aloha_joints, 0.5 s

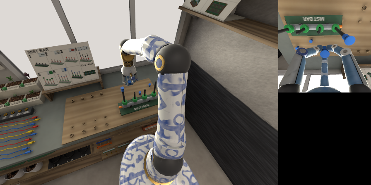R joints 22 26 31 90 -14 67 -48, 542 4 999, 1 1 -100, 51 86 1, 12, tips 0 -14 146, 13 7 147, -12 7 146. Torso joints 492. Base. Camera 13 124 1514, 62 -22 -75, -34 -94 0
[0.391, 0.461, 0.540, 1.568, -0.243, 1.169, -0.845, 0.09, 0.000, -0.014, 0.146, 0.013, 0.007, 0.147, -0.012, 0.007, 0.146, 0.492, 0.000, 0.000, 0.000]

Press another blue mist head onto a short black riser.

[0.470, 0.391, 0.534, 1.753, -0.217, 1.056, -0.902, 0.00, 0.000, -0.007, 0.143, 0.002, 0.001, 0.141, -0.001, 0.001, 0.141, 0.492, 0.000, 0.000, 0.000]
